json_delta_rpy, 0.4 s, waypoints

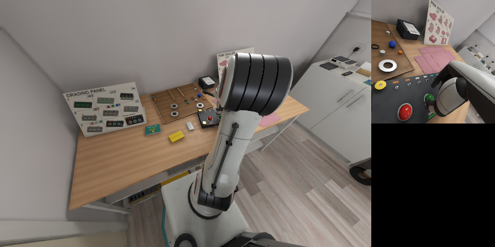R 489 -359 84, -1 0 -100, 49 -87 0, 24, tips 21 35 177, 22 99 178, 9 61 105, -14 57 94, -30 55 84. Base. Camera 10 125 732, 58 -25 -78, -40 -92 0

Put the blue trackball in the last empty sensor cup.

{"arm": {"position": {"x": 141.2, "y": 5.7, "z": 23.2}, "rotation": {"roll": 0.1, "pitch": -0.1, "yaw": 10.7}, "thumb": {"thumb_x": 0.2, "thumb_y": 0.3, "thumb_z": 0.0}, "index": {"index_x": -0.2, "index_y": 0.3, "index_z": -0.1}, "middle": {"middle_x": -0.2, "middle_y": 0.1, "middle_z": 0.0}, "ring": {"ring_x": 0.0, "ring_y": -0.2, "ring_z": -0.1}, "little": {"little_x": -0.4, "little_y": 0.9, "little_z": -0.6}}, "base": {"forward": 0.1, "left": 0.1, "turn_left": 0.0}}
